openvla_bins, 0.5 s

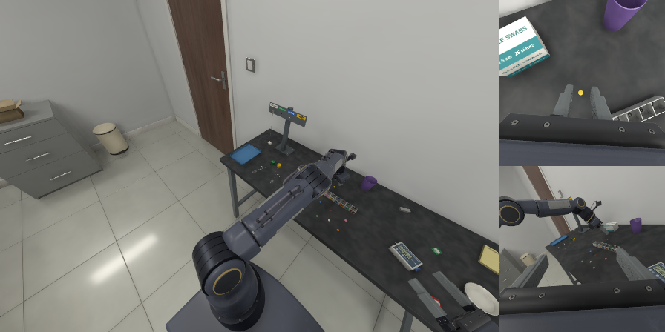R 481 309 446, -23 -64 74, 93 8 36, 110. L 478 81 896, 42 54 73, 32 67 -67, 28. Camera 748, 0 -71 -71

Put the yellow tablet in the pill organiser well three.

128 128 128 128 128 128 255 130 130 130 127 126 128 64
